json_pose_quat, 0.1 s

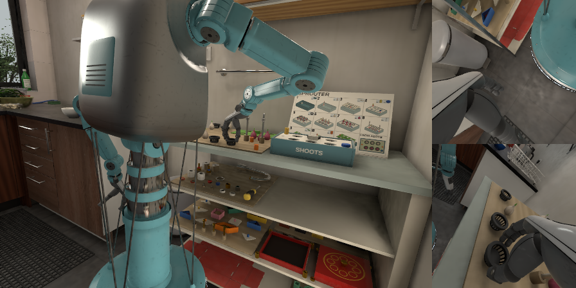R 395 -85 801, 0 0 -100, 23 97 0, 53, tips 15 13 124, 23 80 125, 7 81 125. L 28 340 444, -54 17 -83, -84 -1 54, 96, tips 15 12 123, 21 -106 124, 4 -106 125. Base. Camera -438 -659 1007, 76 61 -23, 63 -78 4
{"right": {"position": [0.395, -0.085, 0.801], "rotation": [0.001, -0.116, -0.993, 0.001], "gripper": 0.053, "thumb": [0.015, 0.013, 0.124], "index": [0.023, 0.080, 0.125], "middle": [0.007, 0.081, 0.125]}, "left": {"position": [0.028, 0.340, 0.444], "rotation": [0.142, 0.663, -0.689, -0.258], "gripper": 0.096, "thumb": [0.015, 0.012, 0.123], "index": [0.021, -0.106, 0.124], "middle": [0.004, -0.106, 0.125]}, "base": [0.000, 0.000, 0.000]}

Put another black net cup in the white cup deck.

{"right": {"position": [0.395, -0.085, 0.797], "rotation": [0.000, -0.116, -0.993, 0.001], "gripper": 0.045, "thumb": [0.015, 0.017, 0.124], "index": [0.023, 0.075, 0.125], "middle": [0.007, 0.076, 0.125]}}
